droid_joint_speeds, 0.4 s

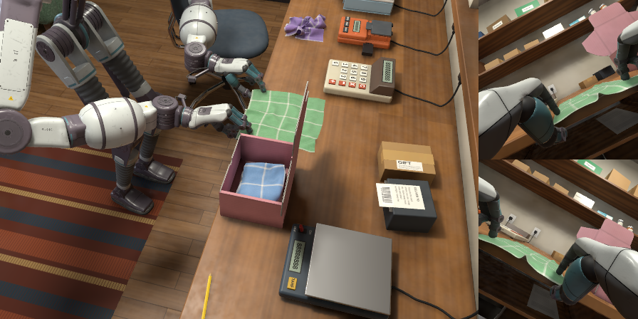R joints 30 48 -56 115 -61 -40 104, 595 -118 749, 67 23 -70, 69 14 71, 15, tips 21 34 154, 23 84 155, 9 55 92. L joints 30 39 -64 117 -63 -70 99, 557 89 748, 73 0 -69, -68 -13 -72, 19, tips 22 -31 153, 23 -85 155, 8 -55 93. Torso joints 477. Base. Camera 1005 -1024 1743, -28 60 -75, 91 42 0

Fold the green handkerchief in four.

[0.00, 0.02, 0.01, 0.04, 0.04, -0.01, -0.04, 0.97, -0.001, 0.016, 0.000, 0.001, -0.018, 0.001, 0.000, 0.000, 0.000, 0.00, 0.01, 0.01, 0.04, 0.02, -0.01, -0.04, 0.92, 0.000, -0.010, 0.000, 0.002, 0.013, 0.000, 0.000, 0.000, 0.000, 0.000, 0.000, 0.000, 0.000]
